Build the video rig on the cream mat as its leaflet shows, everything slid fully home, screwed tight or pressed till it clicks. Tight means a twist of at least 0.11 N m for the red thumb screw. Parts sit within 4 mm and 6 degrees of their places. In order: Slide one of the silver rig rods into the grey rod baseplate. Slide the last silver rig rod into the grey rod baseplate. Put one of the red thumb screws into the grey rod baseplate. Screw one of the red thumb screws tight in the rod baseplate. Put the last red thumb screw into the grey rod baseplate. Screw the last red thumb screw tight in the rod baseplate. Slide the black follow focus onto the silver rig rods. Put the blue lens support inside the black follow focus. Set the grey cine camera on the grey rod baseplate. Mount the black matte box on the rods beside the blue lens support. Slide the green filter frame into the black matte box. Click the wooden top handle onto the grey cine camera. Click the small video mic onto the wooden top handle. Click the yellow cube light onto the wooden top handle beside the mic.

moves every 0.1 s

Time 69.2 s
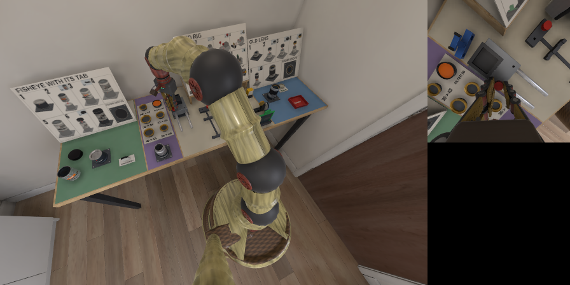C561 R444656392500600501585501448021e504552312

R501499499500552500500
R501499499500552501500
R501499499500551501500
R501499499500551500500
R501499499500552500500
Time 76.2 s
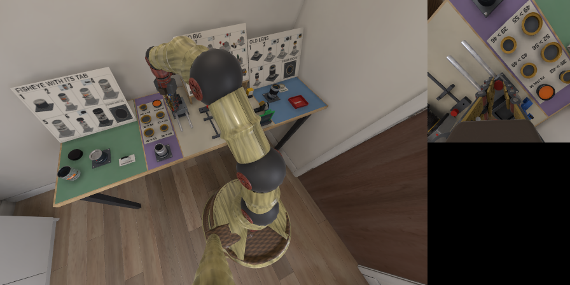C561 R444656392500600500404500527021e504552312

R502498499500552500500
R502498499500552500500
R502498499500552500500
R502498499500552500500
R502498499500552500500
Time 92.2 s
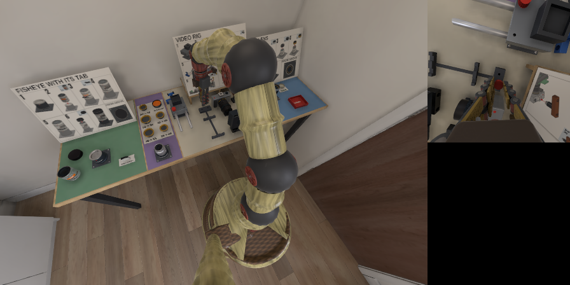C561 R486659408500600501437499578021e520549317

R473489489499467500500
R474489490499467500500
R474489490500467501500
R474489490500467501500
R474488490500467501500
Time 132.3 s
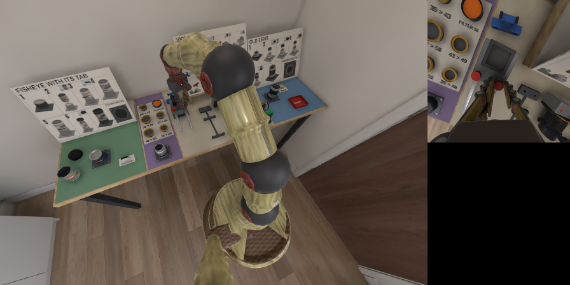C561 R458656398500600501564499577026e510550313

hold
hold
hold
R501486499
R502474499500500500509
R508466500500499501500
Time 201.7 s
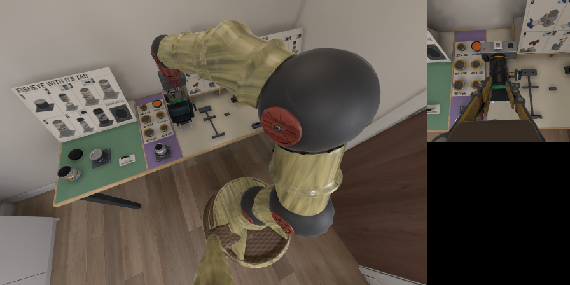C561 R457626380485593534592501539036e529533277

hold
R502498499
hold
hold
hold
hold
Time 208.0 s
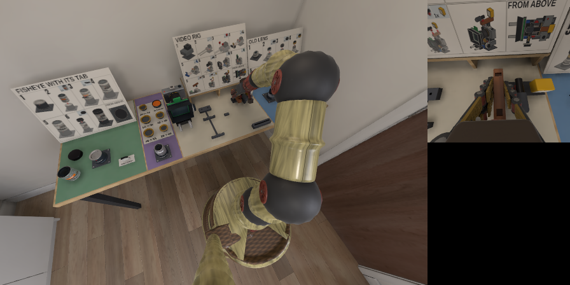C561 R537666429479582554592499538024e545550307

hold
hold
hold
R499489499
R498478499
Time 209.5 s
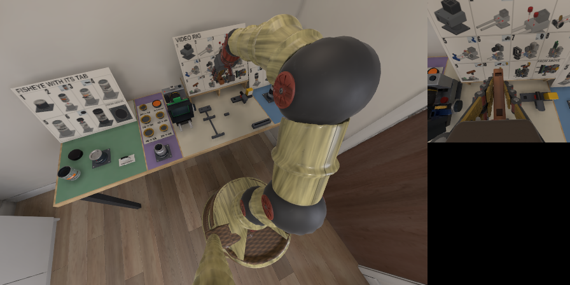C561 R504625422479582554593499538023e537536287

R451491489
R450497488
R450498488
R450496488
R451494488
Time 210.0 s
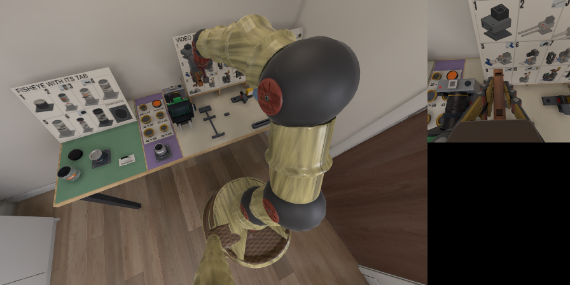C561 R476623416479582554593499538023e531535287

R451492488
R452490488
R453487488
R457486489
R463488490
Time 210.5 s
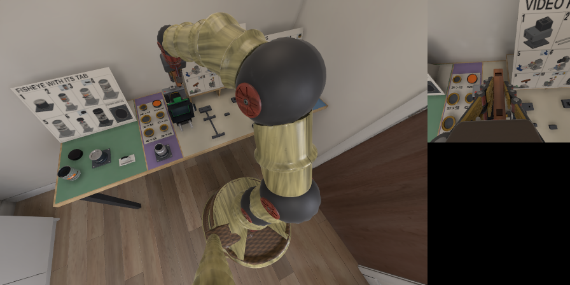C561 R451618410479582554593499538023e524536289

R474495493
R486501496
R495502498
hold
R502498499500500501500
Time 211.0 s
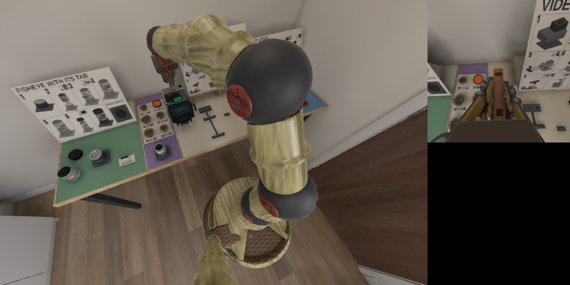C561 R445619409478581554592500538023e521537290

hold
hold
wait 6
R503498500
hold
hold
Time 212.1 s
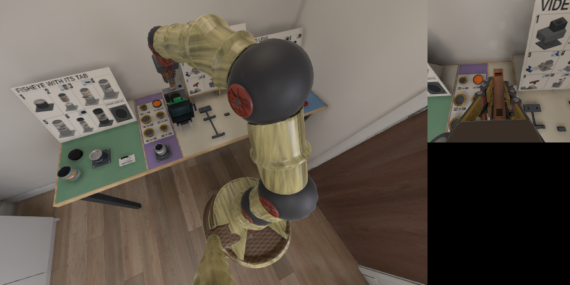C561 R445619409478581554593500538023e521537290

hold
R501502498
R502506498499499500500
R502507498
R501505499
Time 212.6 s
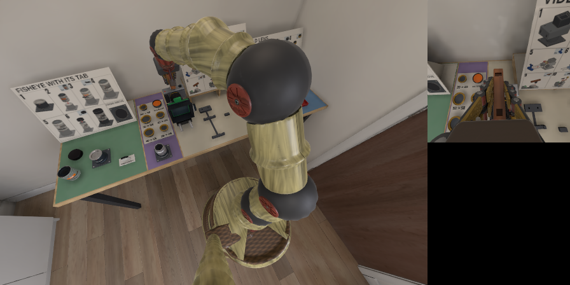C561 R445622409477582553592501539023e521537290

R501503499
hold
hold
hold
R502503499
R501509499
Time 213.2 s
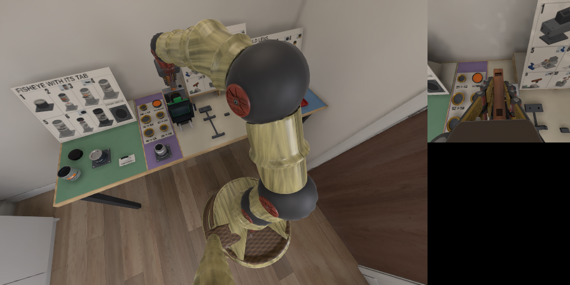C561 R445623409477581553592501539023e521538290

R501512499
R501516499
R501517499
hold
hold
R501509499
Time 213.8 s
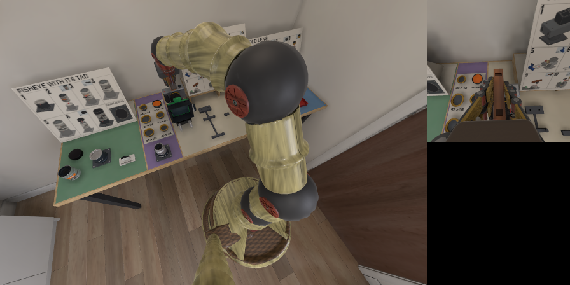C561 R444624410476580555592500539023e519538292

R501502499
R501497499
R502493499
R502492499
hold
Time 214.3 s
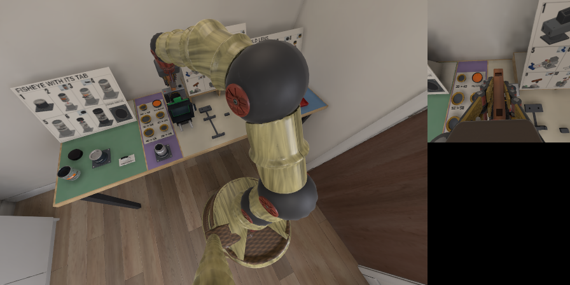C561 R445624408478582553592500539023e521538290

hold
R501495499
R501497499501501501515
R501498500
hold
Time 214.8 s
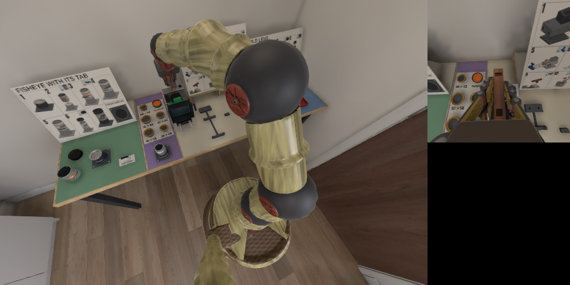C561 R445624409478582553592500539023e521538290

hold
hold
hold
hold
hold
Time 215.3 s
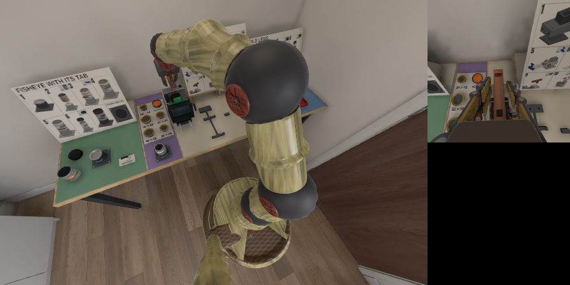C561 R445624409477582553592501538038e520538291

hold
hold
R504489493
R507479486
R509472482
R513474483
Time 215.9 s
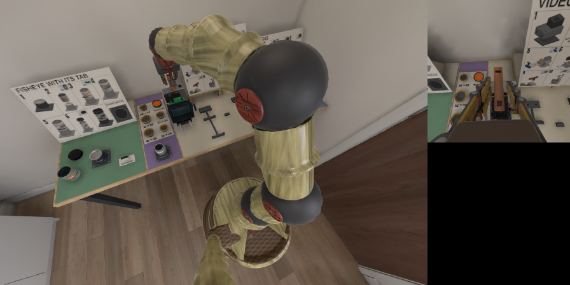C561 R447617404477581554592501538038e524535285

R524484491498500499500
R537497498497500499500
R545508504497500499500
R548513507497500498500
R549516509497500498500
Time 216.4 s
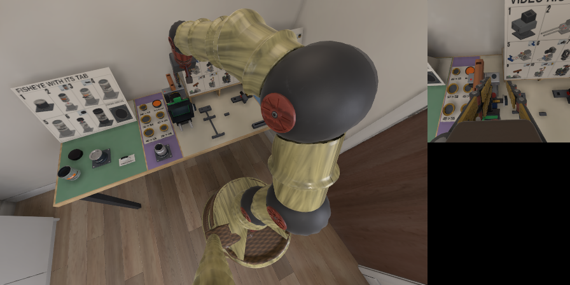C561 R466616404479584550592500539038e531533280

R548517509497500498500
R549516509497500498500
R549516509497501498500
R549515509497501498500
R549516509497500498500
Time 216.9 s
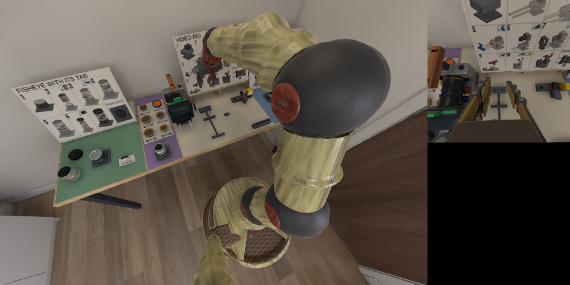C561 R489625409481587546592500539038e535534282

R549515509497500498500
R549515509497501498500
R550513509498501498500
R550513509498500498500
R549513509497500498500
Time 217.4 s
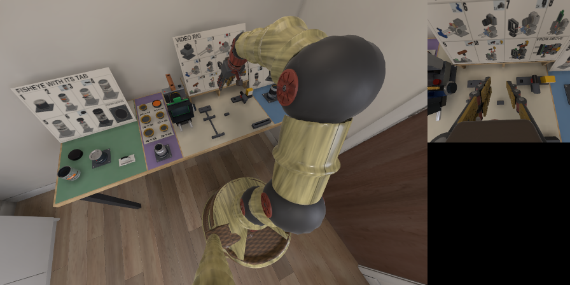C561 R516634414483590541592500539038e539536289

R549513509497501498500
R549513509498501498500
R549513509498500498500
R549512509497500498500
R546514509497501498500
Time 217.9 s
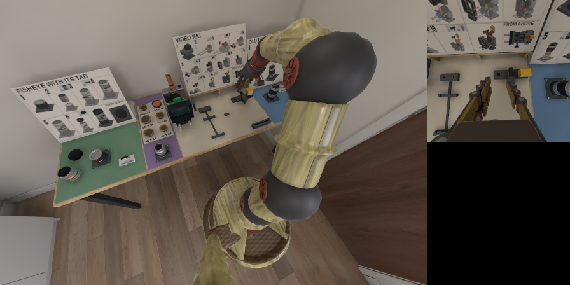C561 R545643420485592535592500539038e546539299

R532521507498501498500
R517528505498500498500
R504525504
R498517504
R498507501
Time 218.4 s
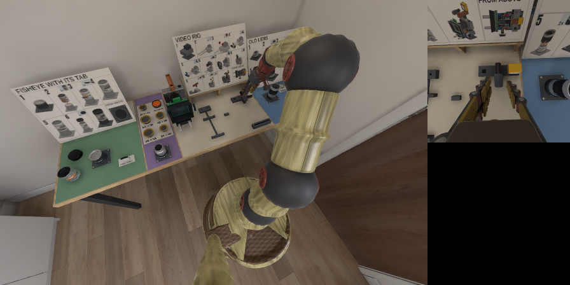C561 R554656423487594532592500539038e549544308

R499501499
R500498499
hold
hold
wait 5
R499498499
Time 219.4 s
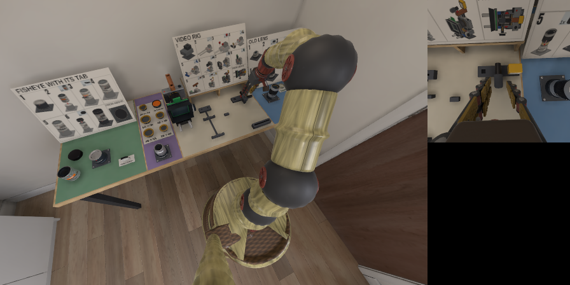C561 R554656424487594532592499539038e549544308

R498498498
R497498498
hold
hold
hold
R499508502
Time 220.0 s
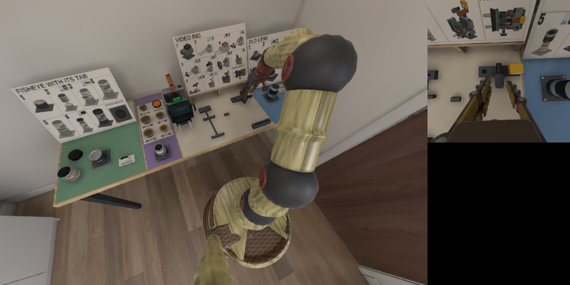C561 R554656424487594532592499539038e549544308

R498517505501501500500
R497524507
R497523507
R497518506
R497513504
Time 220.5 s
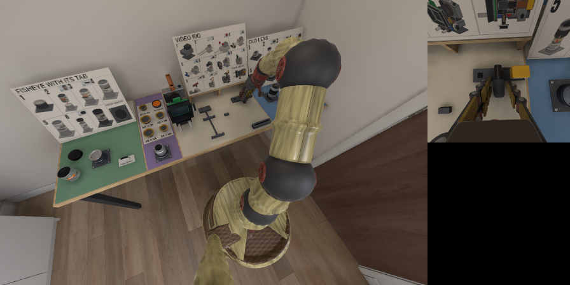C561 R552669427487594533592499538038e549549315

R498506501
hold
hold
R500498499500500499462
hold
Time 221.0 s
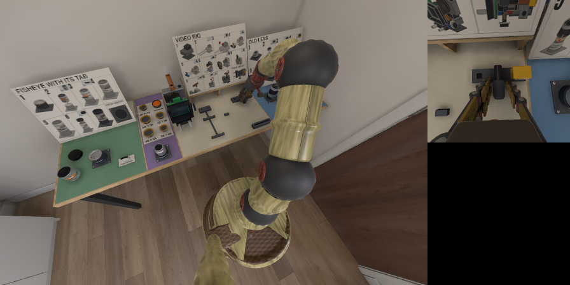C561 R552670428488594533592498538038e549550316

R499498499500500500500
hold
hold
hold
hold
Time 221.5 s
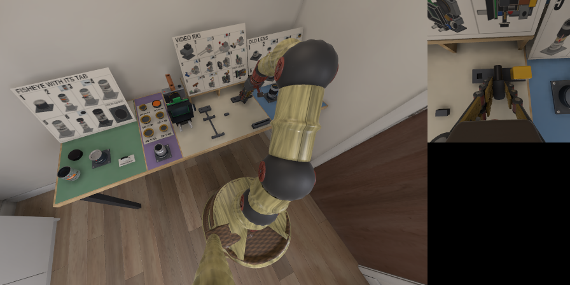C561 R552670428488594533592499538027e549550316

hold
hold
hold
hold
hold
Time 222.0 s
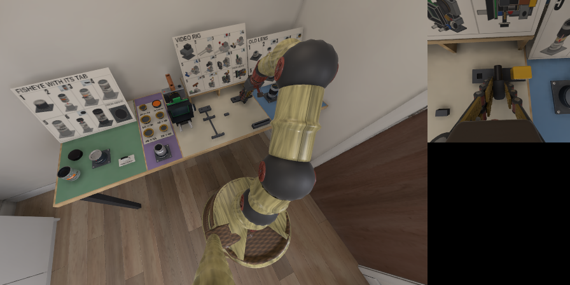C561 R552670428488594533592499538026e549550316

R499489498
R497479497
R486472493
R474472489
R464473486
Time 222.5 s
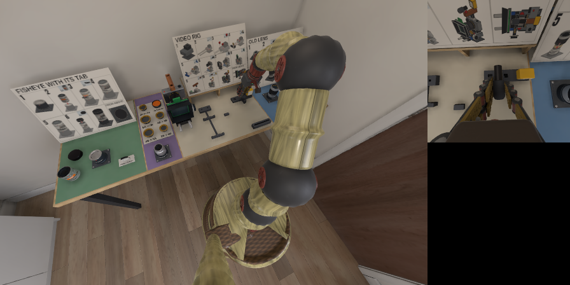C561 R544659425488594533593498538026e546546310

R458474485
R457475484
R458475483
R458475483
R458475483
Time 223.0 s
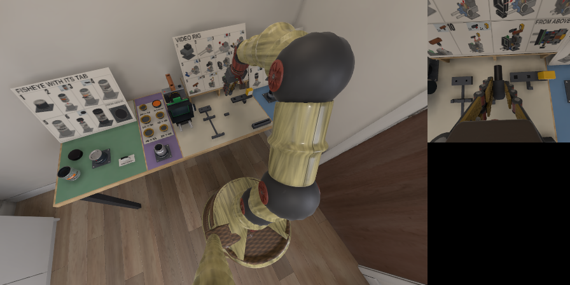C561 R524647417488594533593498538026e539539299

R457475483
R458476483
R458475484
R458475484
R458475484
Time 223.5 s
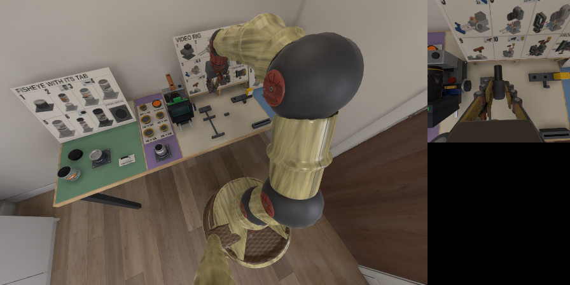C561 R498633408488594533593498538026e534536290

R459476483
R458475483
R458475483
R459476484
R459476484
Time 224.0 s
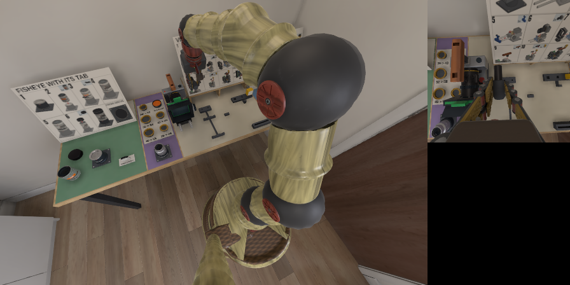C561 R475620399488594533593498538026e530534285

R459475484
R460475484500500501500
R463477485
R468482487
R478490491
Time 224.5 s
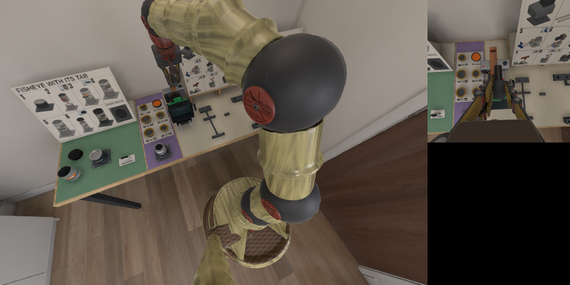C561 R454610391488594533593499538026e525533284

R489497495
R497501498
R500500499
hold
hold
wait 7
